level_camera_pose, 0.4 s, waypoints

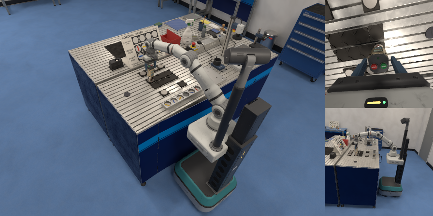R -65 1025 1451, 0 100 0, -84 -1 -54, 70. Base. Camera 2071, 2 72 69, 100 -3 0
R484756613500600500416499446070 B500500500

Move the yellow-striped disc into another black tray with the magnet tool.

R484758613499600500416499446020
